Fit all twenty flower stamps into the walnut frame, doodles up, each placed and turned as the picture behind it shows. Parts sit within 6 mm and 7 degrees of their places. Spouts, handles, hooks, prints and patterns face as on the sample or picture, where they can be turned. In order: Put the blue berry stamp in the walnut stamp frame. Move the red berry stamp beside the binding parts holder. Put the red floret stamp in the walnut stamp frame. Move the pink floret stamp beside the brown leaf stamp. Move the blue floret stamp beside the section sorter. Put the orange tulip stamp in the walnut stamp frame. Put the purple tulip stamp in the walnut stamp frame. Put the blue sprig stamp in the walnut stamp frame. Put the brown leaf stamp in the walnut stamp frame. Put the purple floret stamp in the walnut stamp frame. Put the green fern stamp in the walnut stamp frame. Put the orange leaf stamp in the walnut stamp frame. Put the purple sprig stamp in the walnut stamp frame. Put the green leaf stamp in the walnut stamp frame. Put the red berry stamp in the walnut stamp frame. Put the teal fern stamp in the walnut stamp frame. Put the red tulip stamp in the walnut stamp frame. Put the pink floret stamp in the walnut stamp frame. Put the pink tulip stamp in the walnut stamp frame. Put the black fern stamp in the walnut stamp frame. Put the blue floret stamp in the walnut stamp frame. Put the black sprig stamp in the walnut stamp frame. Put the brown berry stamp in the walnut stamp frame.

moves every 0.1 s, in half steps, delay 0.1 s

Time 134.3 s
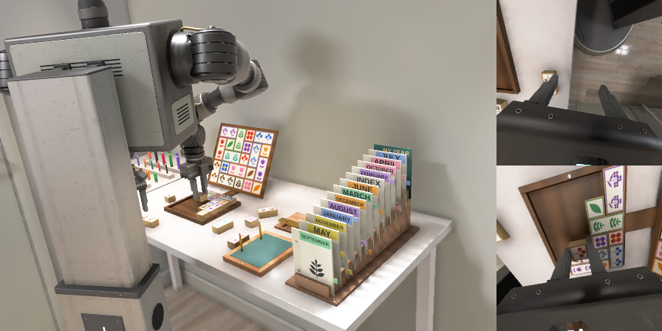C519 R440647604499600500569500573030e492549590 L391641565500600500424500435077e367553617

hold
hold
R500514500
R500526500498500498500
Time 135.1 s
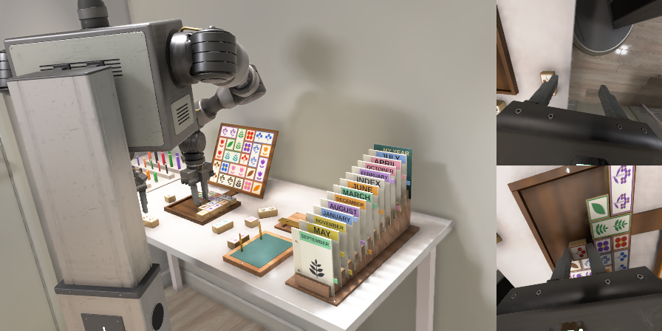C519 R440653604501600499569500573030e490553589 L391642564500600500424500435077e367554617

R502504498502500500504
hold
hold
R504500502500500500500
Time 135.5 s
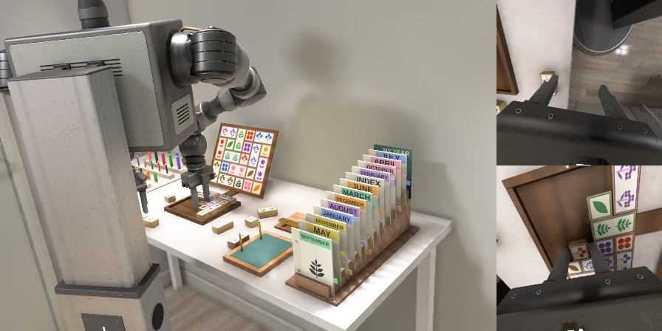C519 R440654603500600500569500573038e490554588 L391642564500600500424500435077e367554617

hold
hold
L500500500
hold
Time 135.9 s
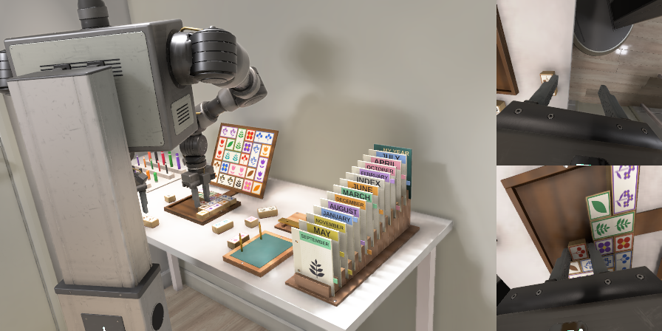C519 R440654603500600500569500573034e490554588 L391642564500600500424500435077e367554617

hold
R500492500516500483500
R500484500529500471500
R500486504526500476500
R503496506
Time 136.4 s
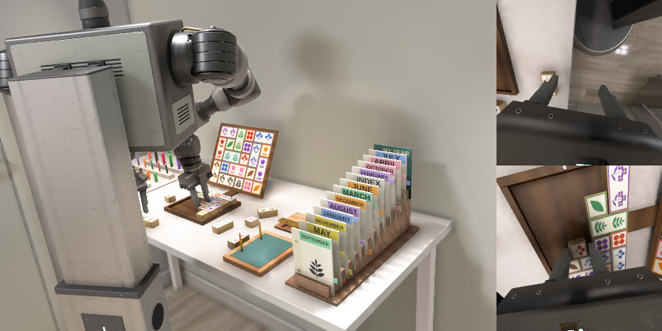C519 R441653603512599512568484572034e485553589 L391642564500600500424500435077e367554617

R511502511
R513500511
R507482507
R500464498 L502500500
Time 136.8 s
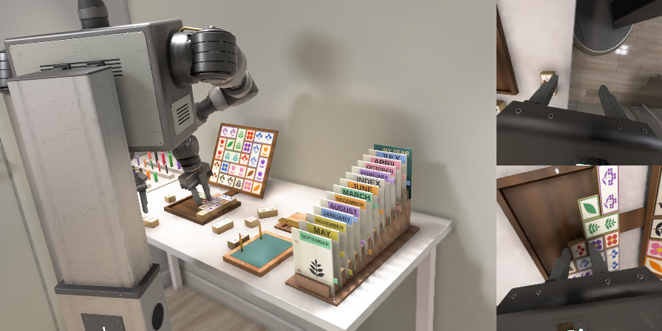C519 R443652605514598514567480571034e484552590 L391642565500600500424500435077e367554617

R507458491500498500500 L510500499
R523464486498496500540 L526502498498502498500
R552476479496496502540 L552502499494500495500
R575484471496494502540 L574502499492500495500
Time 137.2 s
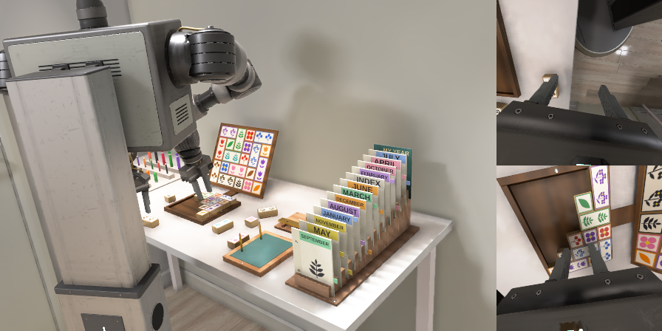C519 R445645603513598514566481572034e487548591 L394643564501600499424500435077e368554617

R598494461496494502540 L599504499491500493500
R613500453494492501500 L615504497491500491500
R621504449494490501500e623484458 L623504498489500489500e546500486
R621504449494490501500 L623504498489500489500
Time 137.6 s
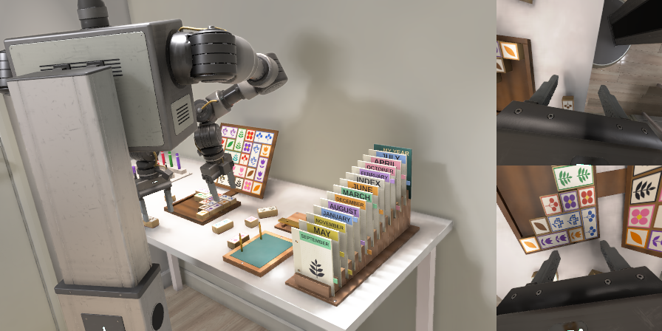C519 R465644596512599511563484576076e506545587 L414643564506600493424500435077e374554615

R623504450494490503500 L625504498487500489500
R623506450494490503500 L623504498487500489500
R624504448494492501500 L621504498489500489500
R624504448494492501500 L615506497491500489500
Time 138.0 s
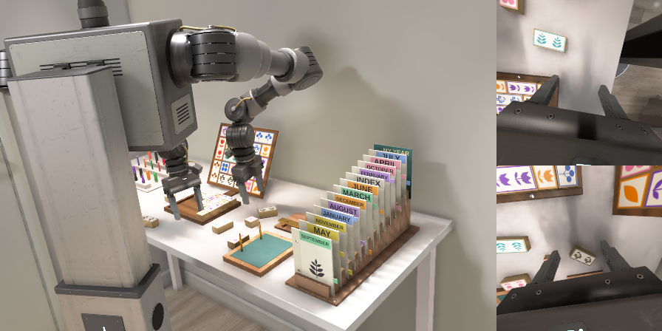C519 R490645586509599508557488581076e531542574 L439644564513598484424499435077e384555611

R621500449494490503500e598474403 L597506497491500491500
R621498449494490503500 L576506499493500493500
R619496451496490504500 L550508501495500493500
R621496449496490502500 L530508501
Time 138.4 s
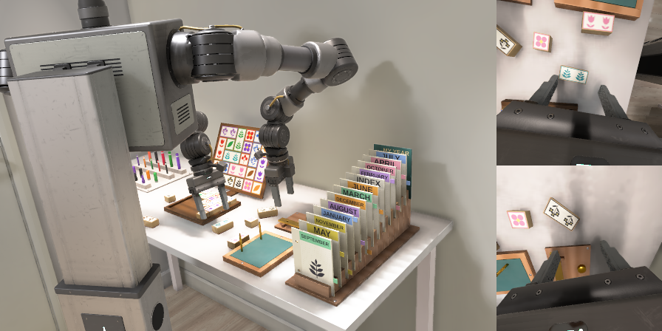C519 R514645575507600505552493585076e552538555 L458646563518596478424499436077e394557605

R621494449496490502500e562484379 L514510499
R619492449494490501500 L506510499
R617492449494490503500 L500508500
R613494455496492504500
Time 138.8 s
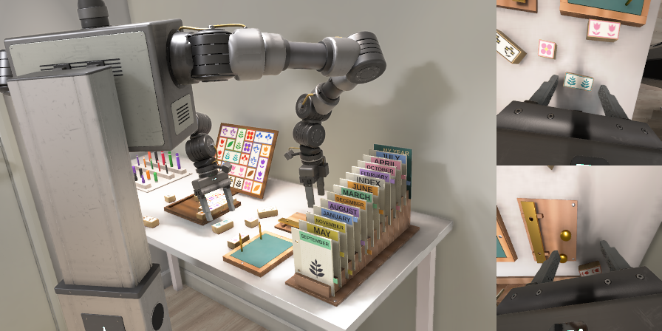C519 R538644565505600501546496588076e564534532 L461648563519596477423500436077e396558603

R596498461496492502500
R577502469496494502500
R552506479
R531512487498498500500
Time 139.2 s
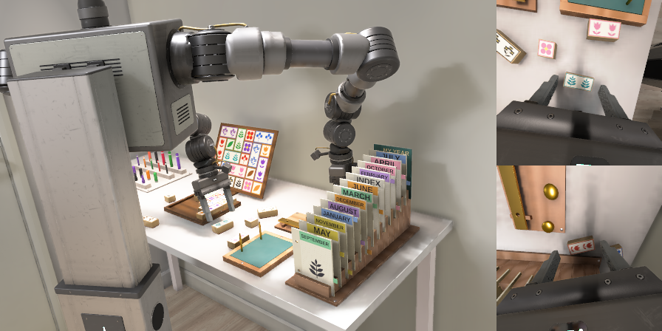C519 R557644558503600499542500591076e569531518 L460648563519596477424500436077e396558603

R513522495
R504528498
R500522500
hold
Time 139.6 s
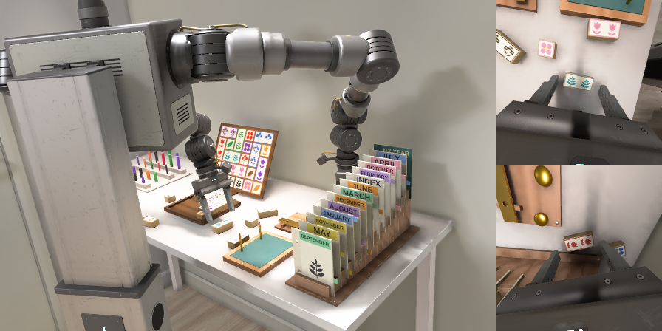C519 R560648557503600498542500591076e568533517 L460648563519596477424500436077e396558603

hold
hold
hold
hold
L498514500
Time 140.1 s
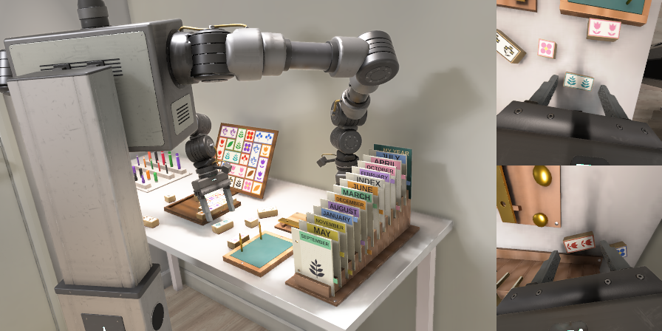C519 R559649557503600498542500591076e568533518 L460648563519596478424500436077e396558603

L498528498
L498536498
L500532498
L500524500
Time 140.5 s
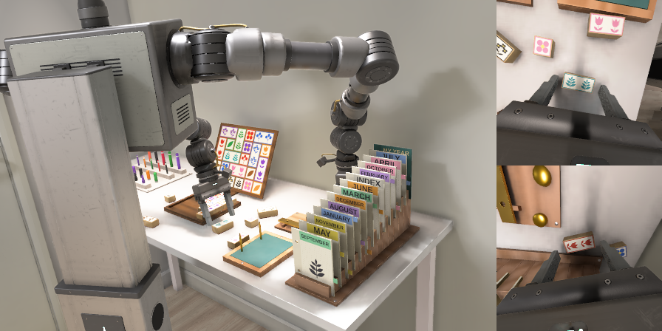C519 R559649557503600498542500591076e568533518 L460652563519596477424500436077e396561602

L500512500500500500478
hold
L498500500
hold
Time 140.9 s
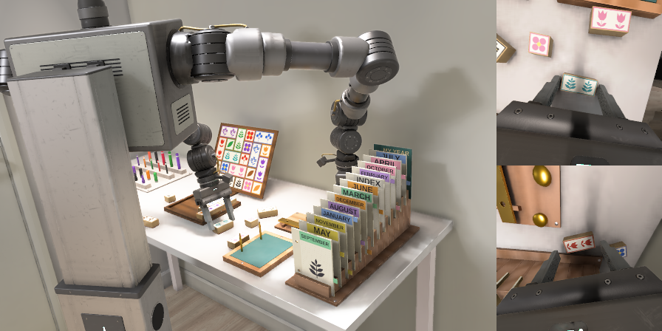C519 R559649557503600498542500591076e568533518 L460656563519596477424500436063e396563601

hold
L500500502500500500492
hold
L500500500
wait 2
L500484500
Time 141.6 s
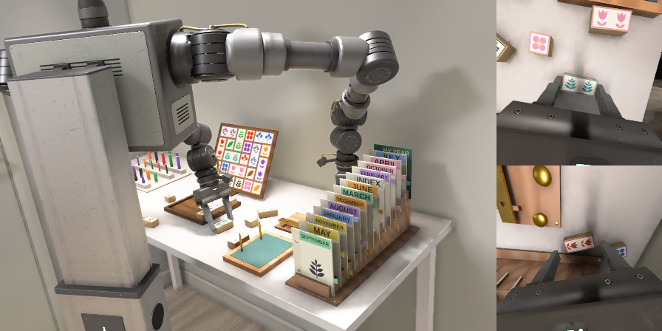C519 R559649557503600498542500591076e568533518 L460656563519596477424500435062e396563601

L498470502500498500500
L495462510500492502500
L488462519502482504500
L478464536503466506500
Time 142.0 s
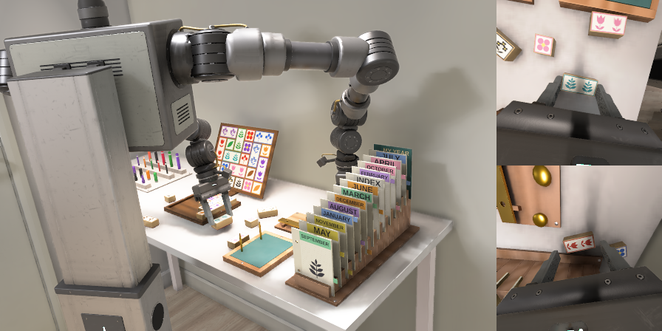C519 R559649557503600498542500591076e568533518 L459650565519596478426499433062e394559604

L469468553503450508500
L459474572503432508500
L452478586505420509500
L447484591505416507500
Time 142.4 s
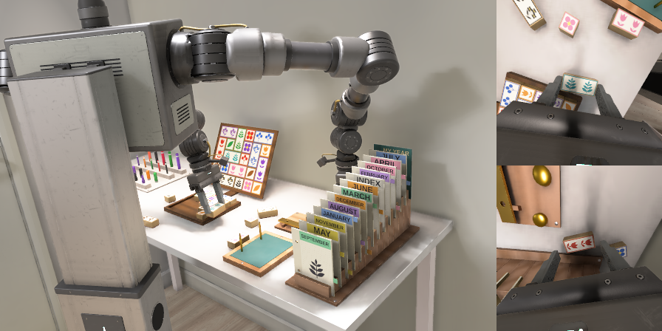C519 R559649557503600498542500591076e568533518 L454645574520597486450498413062e388557608

L447486591506414505500
L447490591506414501500
L449494592506414497500
L449498590505414494500
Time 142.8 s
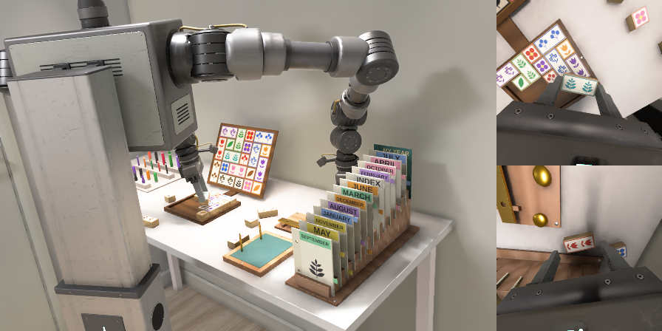C519 R559649557503600498542500591076e568533518 L444642592520598502507501400062e376557614

L452500586505418492500
L457502572505432490500
L466504557503446490500
L478508538503464492500
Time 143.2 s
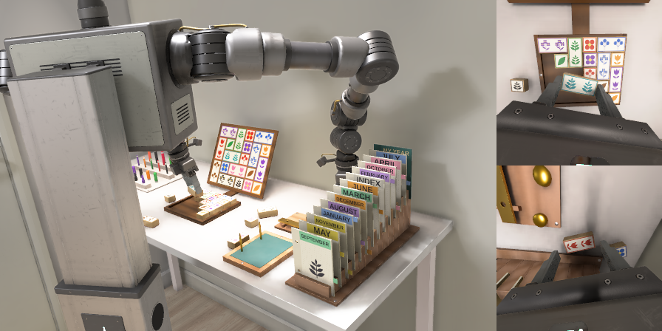C519 R559649557503600498542500591076e568533518 L434641609520597516558502419062e364558616

L486514525502476496500
L493520511
L498524504
L500518500
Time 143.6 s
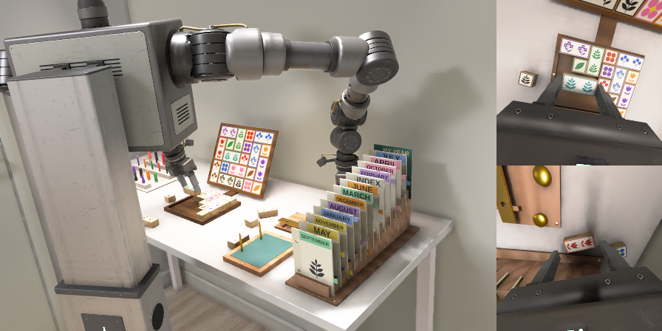C519 R559649557503600498542500591076e568533518 L431645615520596522573500431062e360561615

hold
hold
hold
R500510500 L500514500
R500518500 L500526500
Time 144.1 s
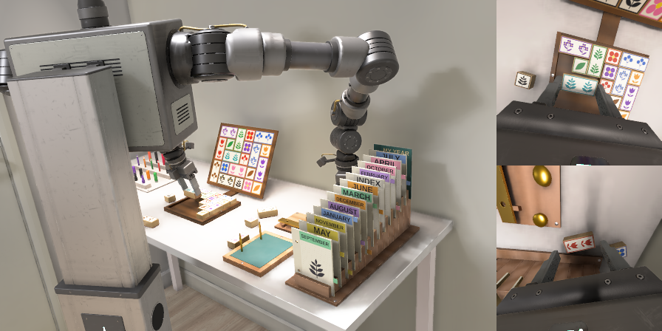C519 R559649557503600498542500591076e568533518 L431646615520596522573500431062e360562615

R500526500 L500534500
R500528500 L502532502
R500524500 L502524502
R500516500 L502514502500500498510
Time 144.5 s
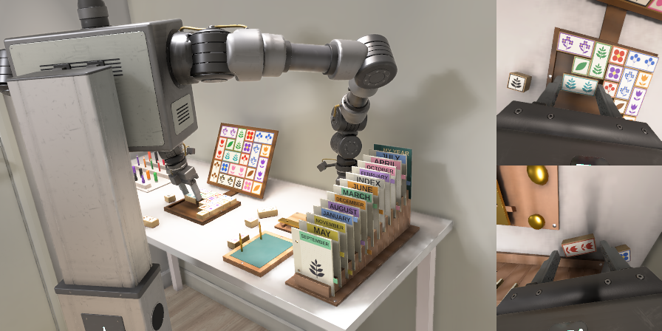C519 R559653557503600498542500591076e567536520 L431652615520596521572500431062e360565613

R500508500 L502504500500500498504
R500504500502500500478
R498500500
R498500500
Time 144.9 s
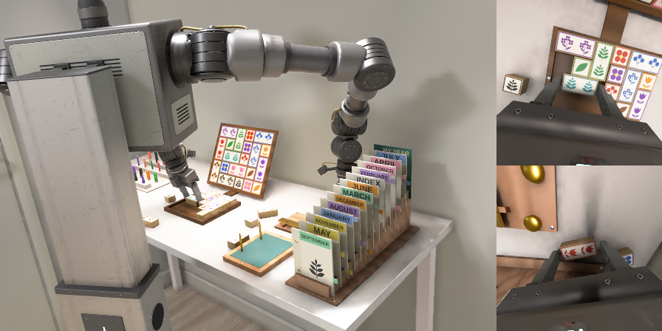C519 R560656557503600499542500591071e567537520 L431654616521595522572500431066e359566613

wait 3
R498500500500500500492
hold
R500500500
hold
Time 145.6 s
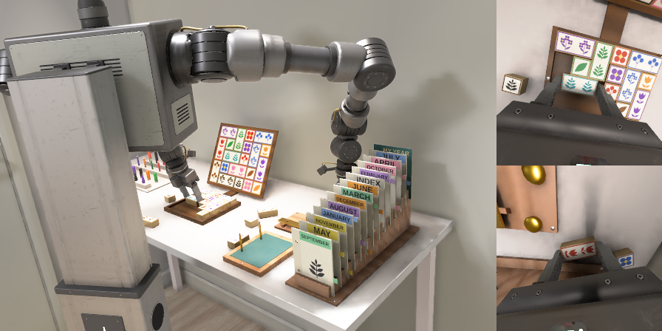C519 R559656557503600499542500591062e567537521 L432654615521595522572500431066e359566613

hold
R500480500 L498492500491504493500
R498460500 L498484498483506484500
R487452507e507470491 L500486496487506487500
R471458513500502500500 L505494490
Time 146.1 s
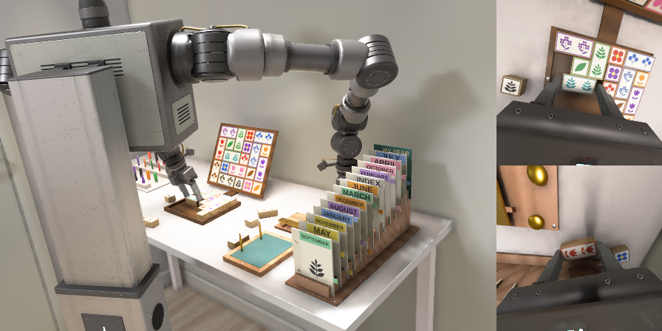C519 R559651557503600499542500591062e568535519 L431652615527595515571491430066e355565613

R447470525498504500500 L511502489
R426482537498506500500 L513500489
R401490551500506500500 L509488495
R382494557500508500500 L498472500
